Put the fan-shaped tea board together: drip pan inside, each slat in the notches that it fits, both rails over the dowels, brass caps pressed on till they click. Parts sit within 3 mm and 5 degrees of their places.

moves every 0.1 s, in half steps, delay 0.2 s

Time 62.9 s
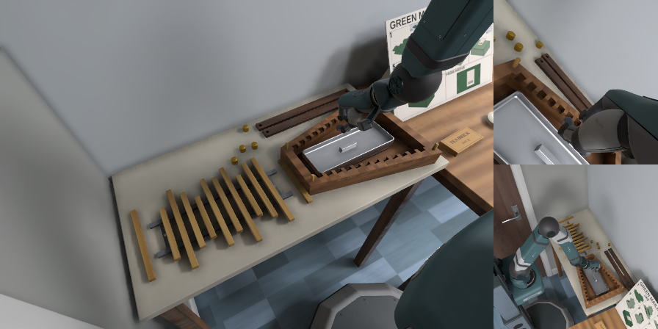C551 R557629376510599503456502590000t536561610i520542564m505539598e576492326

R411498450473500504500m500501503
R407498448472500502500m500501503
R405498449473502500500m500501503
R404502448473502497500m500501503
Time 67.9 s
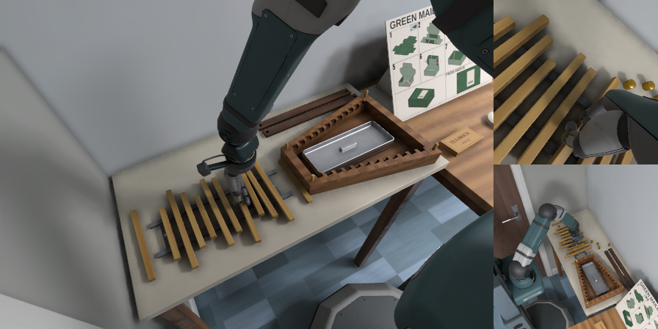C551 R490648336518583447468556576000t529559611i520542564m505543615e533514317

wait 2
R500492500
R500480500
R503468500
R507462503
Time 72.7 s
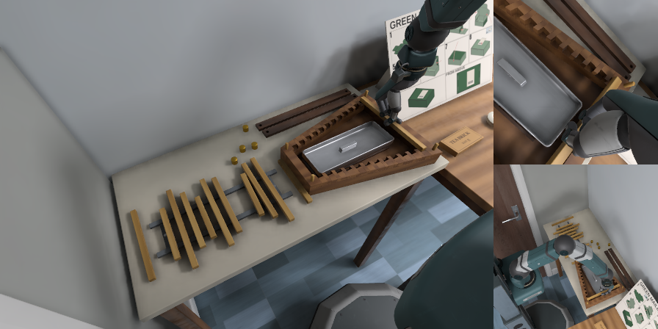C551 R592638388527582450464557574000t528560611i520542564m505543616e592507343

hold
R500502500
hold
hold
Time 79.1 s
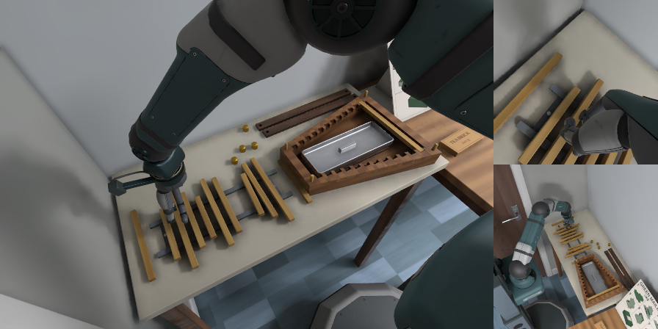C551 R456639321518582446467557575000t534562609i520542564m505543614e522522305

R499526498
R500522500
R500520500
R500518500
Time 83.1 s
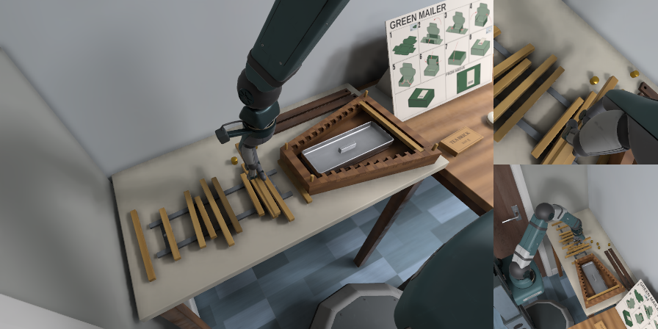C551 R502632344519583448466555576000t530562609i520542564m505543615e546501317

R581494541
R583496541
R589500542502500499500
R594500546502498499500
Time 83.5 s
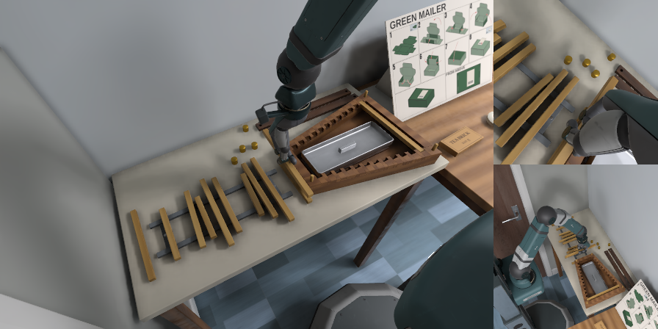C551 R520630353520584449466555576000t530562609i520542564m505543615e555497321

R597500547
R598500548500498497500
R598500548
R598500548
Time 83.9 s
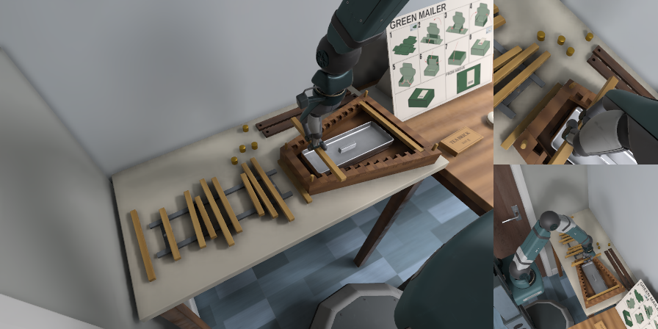C551 R542630363521584450466555577000t530562609i520542564m505543615e568496327

R598500548500498497500
R597500547
R594500546
R590498544
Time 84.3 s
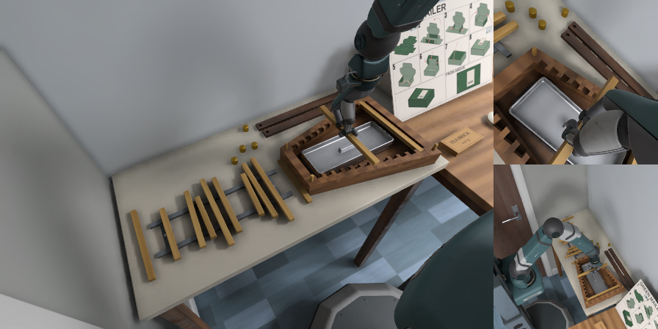C551 R560630372523584450467555577000t530562609i520542564m505543615e576496331

R578500538
R564502531502498499500
R548514522
R534524517500500500500
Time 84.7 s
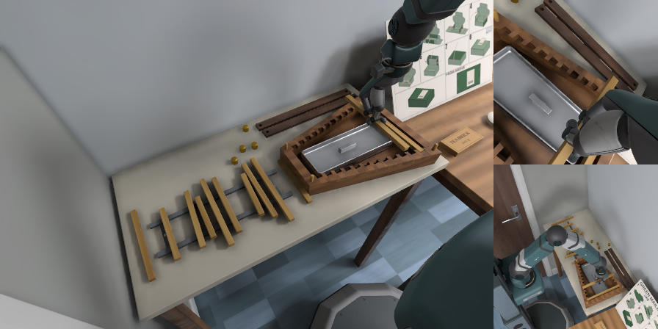C551 R579630381524583450467555577000t530562609i520542564m505543615e585498335

R519528509
R505524504500500500500
R500514500
hold
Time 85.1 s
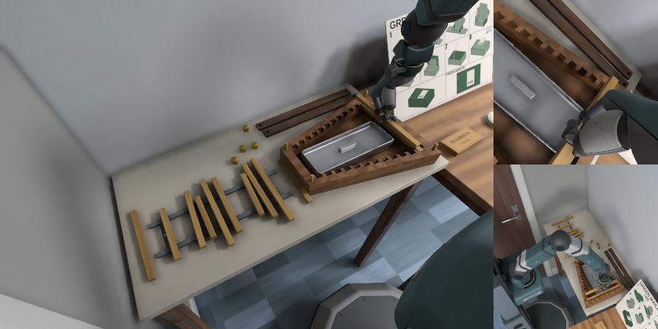C551 R586634385524583450467555576000t530562609i520542564m505543615e589502339

hold
hold
R498504501
R498510501
R500512503
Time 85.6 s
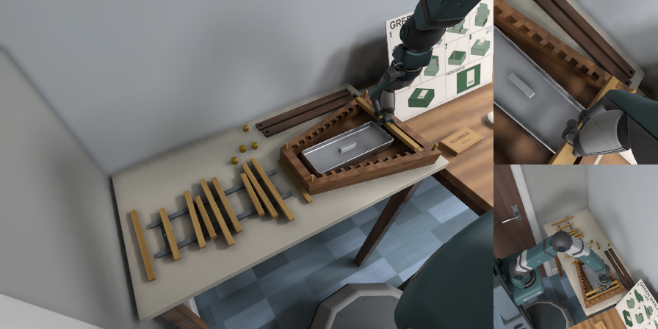C551 R586636385524583450467555576000t530562609i520542564m505543615e589503341

R500512503
R500510500
R500508500
R500504497
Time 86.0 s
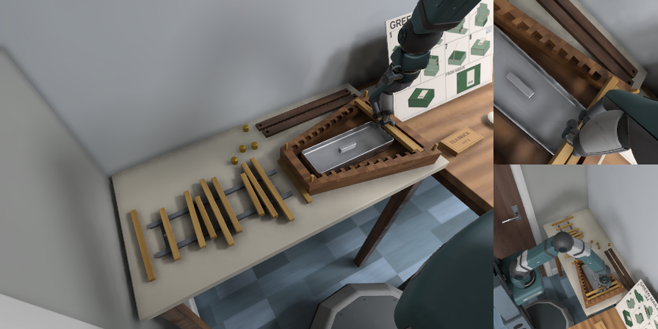C551 R586638386524583450467556576000t530562609i520542564m505543615e589505342

R502502496
R500502497
R500504500497500500500
hold
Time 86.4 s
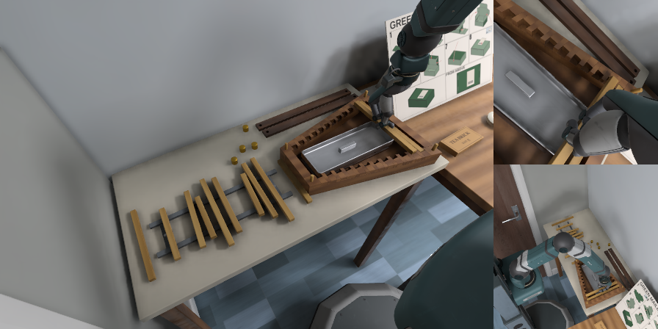C551 R586639385524583450467555576000t530562609i520542564m505543615e589505342

R500502500497500500500
R501502502
R504502502
R504500502
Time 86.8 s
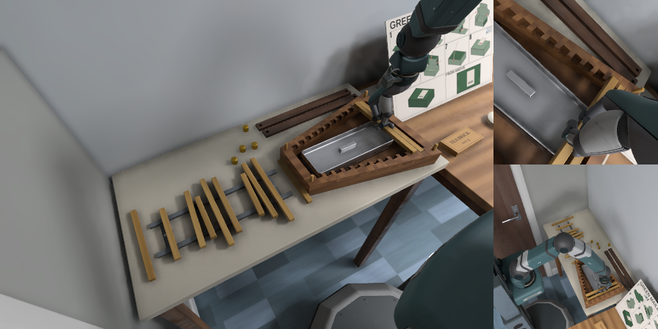C551 R586639385525582449467557576000t530562609i520542564m505542614e589506343

Rt494502499m500503500
Rt493502499m500504500
Rm500505501
hold
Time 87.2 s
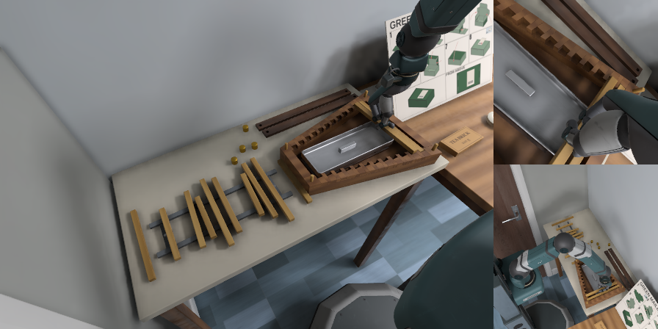C551 R587640385525582449467557575000t530562609i520542564m505542613e589506343

R498498501503502500500m500505503
R497494502507502500500
R497496502507502500500
R498500501506500501500
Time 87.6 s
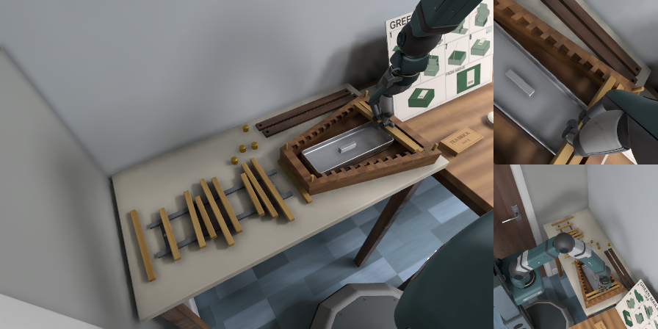C551 R587639385524583449467556576000t530562608i520542564m505544613e589506343

R499502498
R499502498
R499502498498500501500
R500504500497500500500
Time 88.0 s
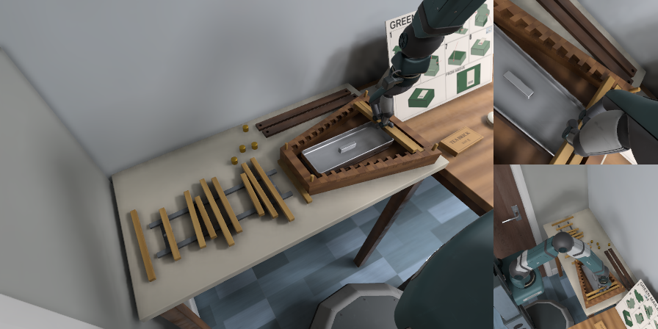C551 R586639385524585452468553578000t530562608i520542564m505545614e589505342

R500504500497500500500
hold
R500502500
hold
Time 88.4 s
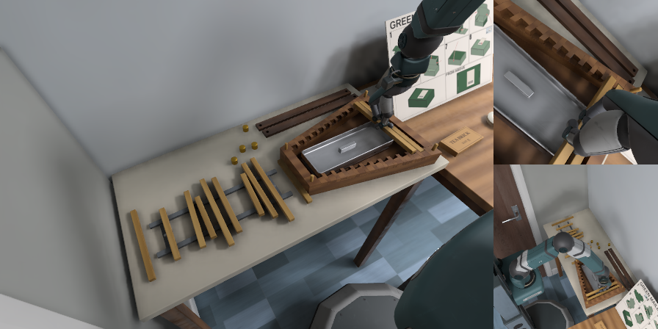C551 R586639385524584451468554578000t530562608i520542564m505545614e589505342

hold
Rt503500500
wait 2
Rt501501499m500503502
Rt501501499m500504502
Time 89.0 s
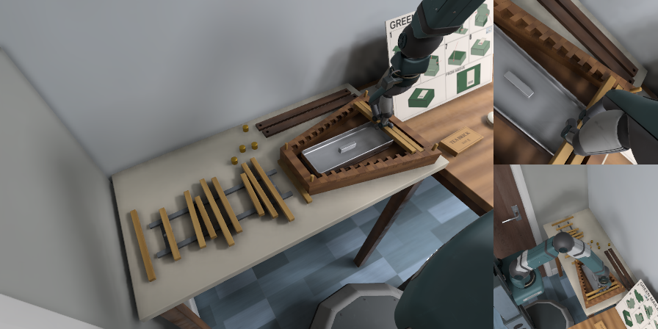C551 R586639385524584451468554578000t532562609i520542564m505545614e589505342

Rt502501499
hold
Rt499501500m500505503
hold
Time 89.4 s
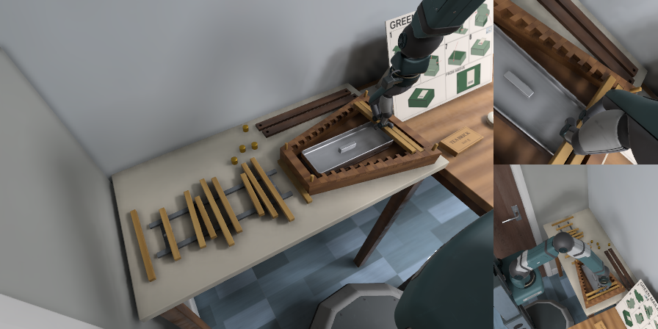C551 R586639385524584451468554578000t534562608i520542564m505545614e589505342

Rt498500500
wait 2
R501502502
R505502504
R508500504t501501499
R508496504t502501499m500505503
R506490505
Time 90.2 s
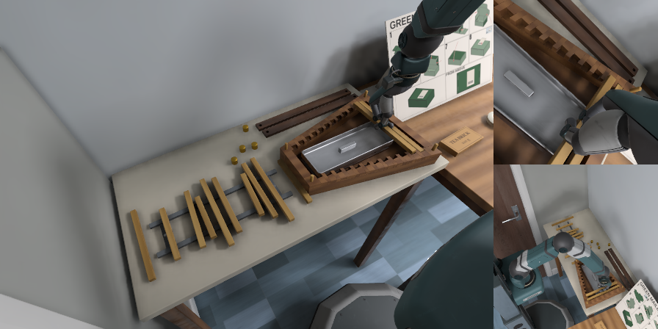C551 R587639385524584451468554578000t533562608i520542564m505545614e589505342

R504486502
R501486502t499500500m501504502
R500486500t498500500
hold
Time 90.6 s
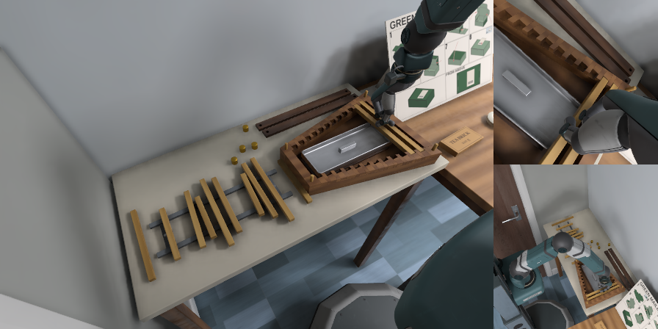C551 R587637386524584451468554578000t535562608i520542564m505550617e590504341

Rt498501500
hold
R499500498
R499496498
R492486496
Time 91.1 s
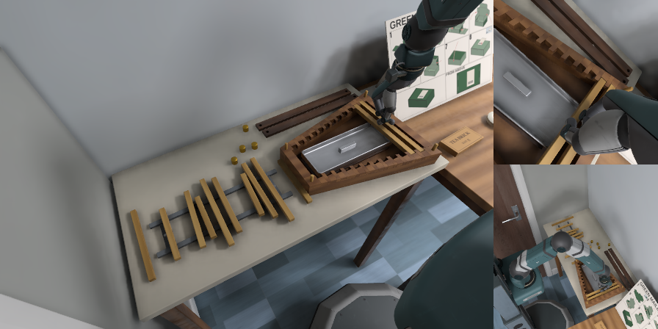C551 R588636386524584451468554578000t533562608i520542564m506551617e590503340

R483478493
R464480481498500501500
R445488471
R423496461
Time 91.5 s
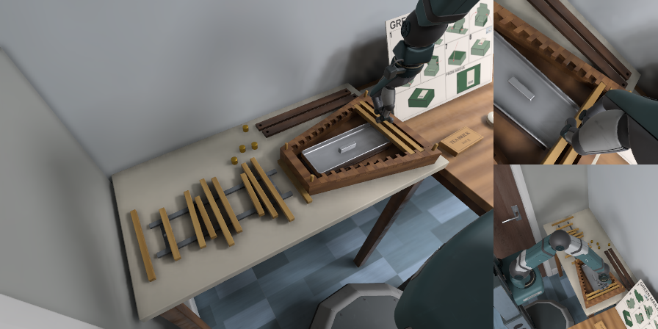C551 R585633385524584451468554578000t533562608i520542564m506551617e589501339

R412500455498502501500
R405500452498502501500
R404498451
R404500451498502501500
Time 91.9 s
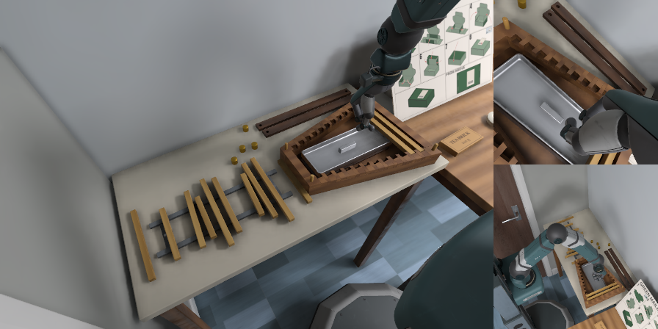C551 R569632376523584450468555577000t533562608i520542564m506551617e581498335

R404500451498502501500
R402500452
R402500452498502501500
R404500451
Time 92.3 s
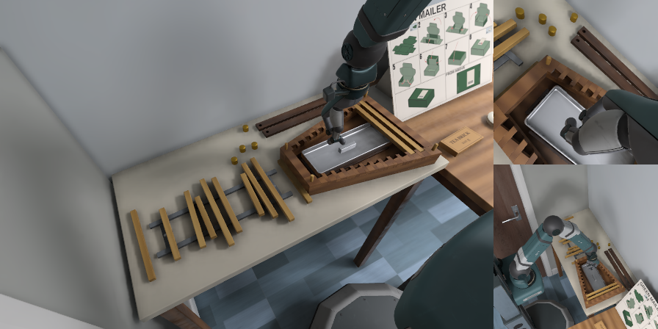C551 R548632366521583449468555577000t533562608i520542564m506551617e570497330

R404500451
R405500452498500501500
R409500454498502501500
R422502460
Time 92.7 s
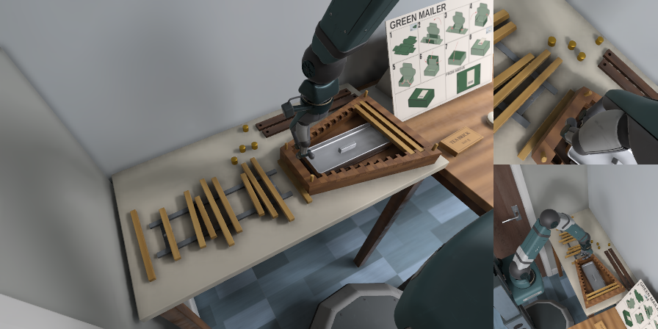C551 R528632355520583448468556576000t533562608i520542564m506551617e559497324

R435504467
R453518475
R470534485
R485536493
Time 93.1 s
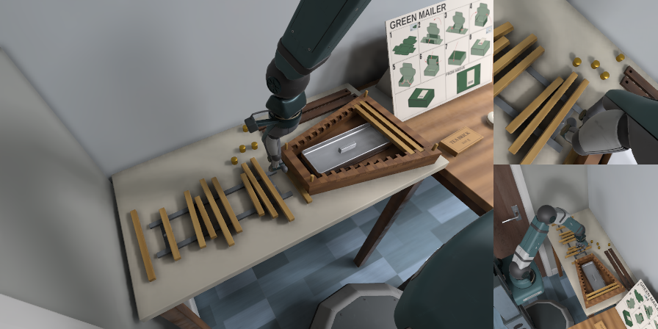C551 R512632347520583447468556576000t533562608i520542564m506551617e551499320

R496526498
R502514499
hold
hold
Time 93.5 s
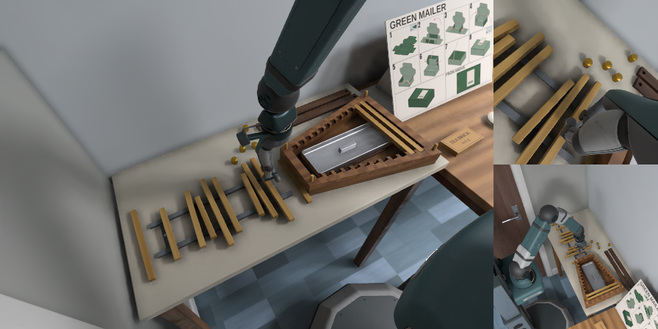C551 R509639346520582447468556576000t533562608i520542564m506551617e546504321

hold
Rm499493498
hold
Rm499493497
hold
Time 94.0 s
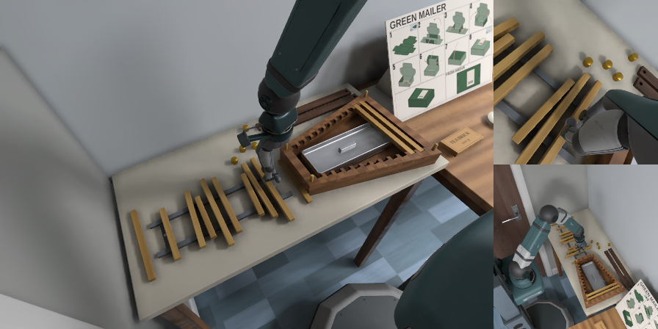C551 R510639346519583447468556576000t533562608i520542564m505548616e546504321

hold
hold
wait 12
R500512500
R500522500
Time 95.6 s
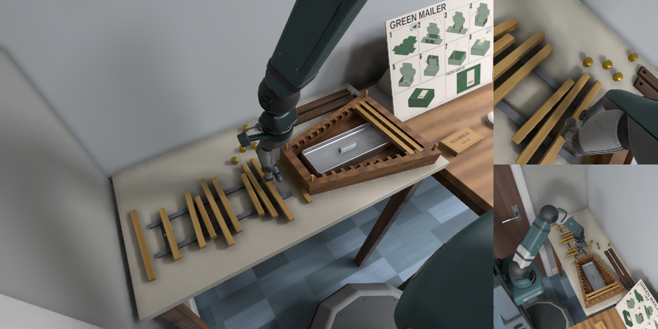C551 R510639346519583447468556576000t533562608i520542564m505543614e546504321

R500526500
R500522500
R500520500
R500518500
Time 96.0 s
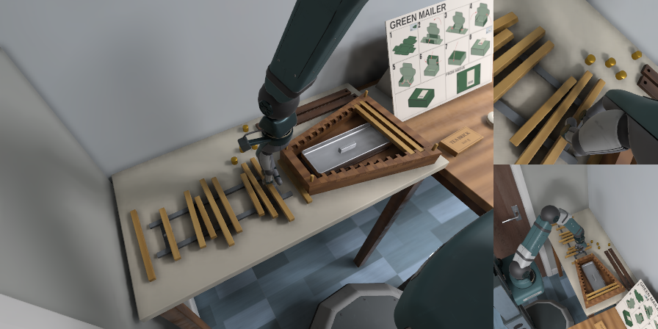C551 R510643346520582447468557576000t533562608i520542564m505543614e544507323

R500518500
R500514500t501500500
R500508500
Rt500500499
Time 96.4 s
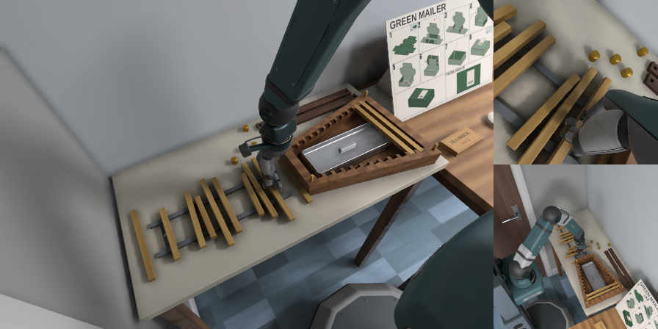C551 R509647346520583447468556576000t533562608i520542564m505543614e542510324

hold
Rt499501500
Rt492501500
hold
Rt492501500
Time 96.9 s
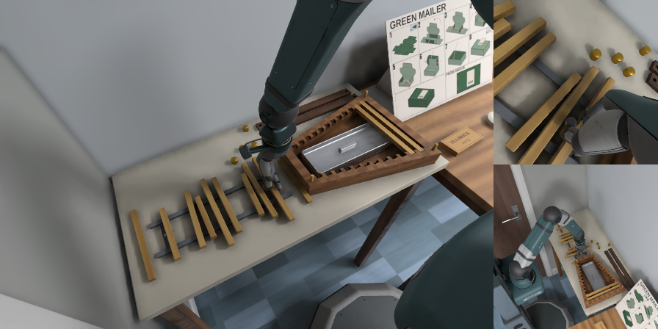C551 R509648346519583447468556576000t533562608i520542564m505543614e542510324

Rt493502500m500499500
hold
Rt493502499
Rm500499499
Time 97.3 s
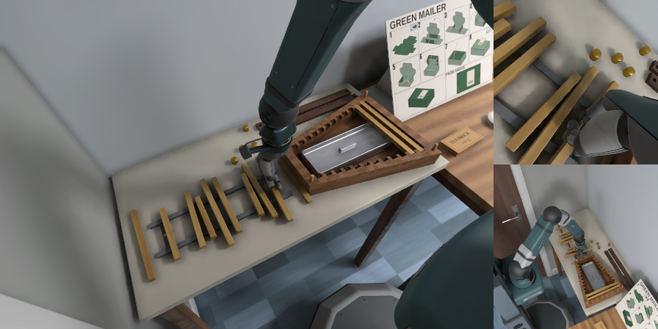C551 R509648346519583447468556576000t528562609i520542564m505543614e542510324

hold
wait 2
Rt503501499
hold
Rt503501499
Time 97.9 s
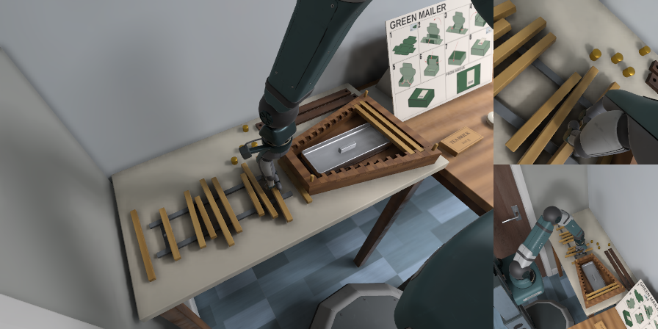C551 R509648346519583447468556576000t527562609i520543564m505543614e542510324

Rt502501499m500501500
Rt502501499
Rt502501499
Rt502501499m500501501
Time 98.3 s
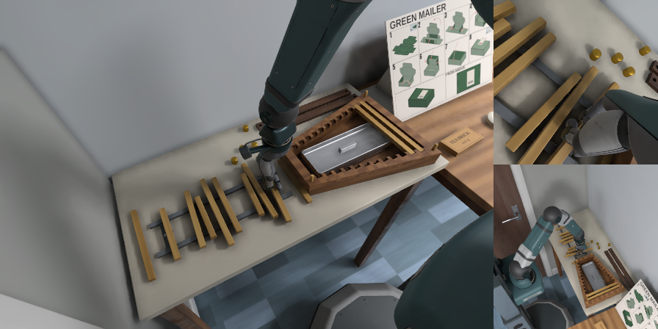C551 R509648346519583447468556576000t531562608i520542564m505542614e542510324

Rt502501499m500500501
Rt501501500
Rt499501500m500499500
hold
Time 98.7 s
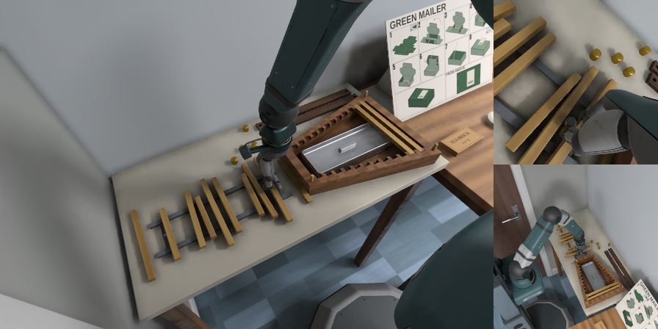C551 R509648346519583447468556576000t534562608i520542564m505544615e542510324

hold
Rm500498497
hold
Rt500500499m500499498
Rt502501499m500499498
hold
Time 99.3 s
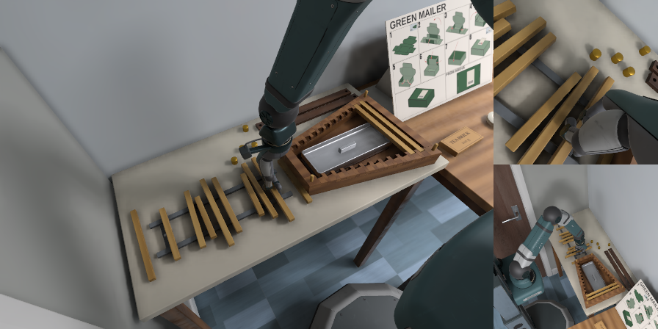C551 R509648346519583447468556576000t534562608i520542564m505542612e542510324

hold
Rt501500500
Rt499500500m500500501
Rt498500500
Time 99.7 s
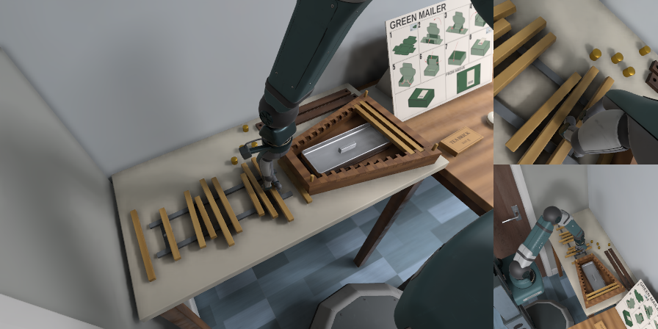C551 R509648346519583447468556576000t534562608i520542564m505541612e542510324

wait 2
Rt505500499m500503504
Rm500504504
Rt505500499m500503504
Rt501500500m500501500
Rt498500500m500499499
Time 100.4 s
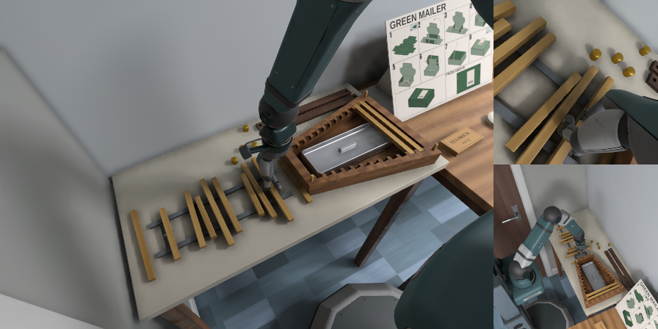C551 R509648346519583447468556576000t539562607i520542564m505544615e542510324

Rm500498498
hold
hold
hold
R502502499500502500500
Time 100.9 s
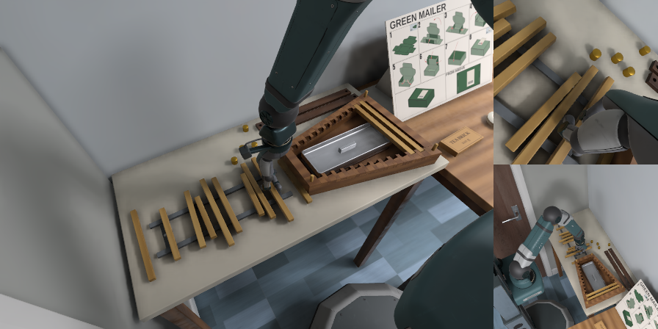C551 R509648346519583447468556576000t537562607i520542564m505543614e542510324

R503502500500504500500
R503500500500506500500
R501498502500506500500
R500500500500506500500
R500500500500506500500
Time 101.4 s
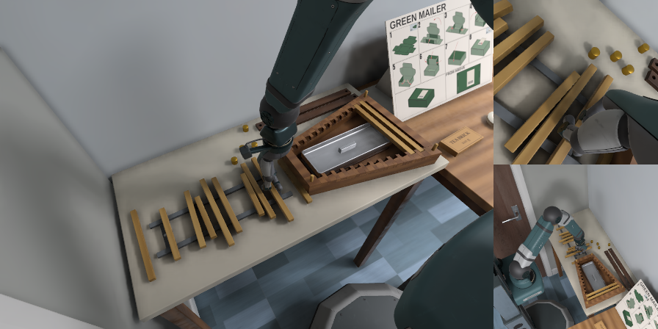C551 R510648346518583447470556577000t537562607i520542564m505543614e542510325

R502500499500504500500
R503500500500504500500
hold
hold
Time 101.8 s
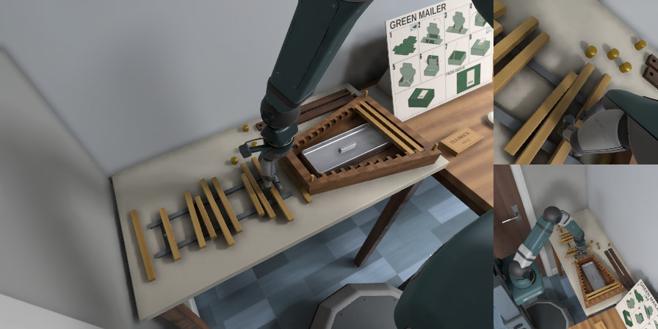C551 R510648346516582446473556578000t537562607i520542564m505543614e542510325

hold
Rt494500501
hold
Rt495500501
Rt495501501
